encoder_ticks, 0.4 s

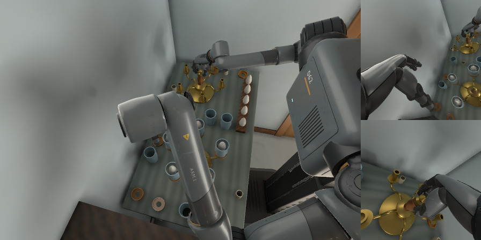R joints -24 41 1 114 11 -61 51, 423 -487 177, -1 -1 -100, 82 -58 0, 34, tips 17 22 123, 26 72 124, 6 72 124, -13 40 64. L joints 53 35 -22 114 65 -96 12, 558 48 525, 0 -1 -100, -62 78 -1, 96, tips 17 13 122, 29 -106 123, 6 -107 125, -13 -40 67. Torso joints 850. Base. Camera 394 319 1018, 12 -51 -86, -99 -9 -8
1779,2512,2064,3342,2172,1352,2624,34,17,22,123,26,72,124,6,72,124,-13,40,64,2656,2449,1794,3340,2788,959,2181,96,17,13,122,29,-106,123,6,-107,125,-13,-40,67,850,0,0,2048

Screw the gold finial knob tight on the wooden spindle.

1707,2812,2057,3306,2700,1660,2115,34,17,21,123,25,73,124,6,72,124,-13,40,66,2657,2450,1794,3340,2788,959,2181,96,17,13,122,29,-106,123,6,-107,125,-13,-40,67,850,0,0,2048
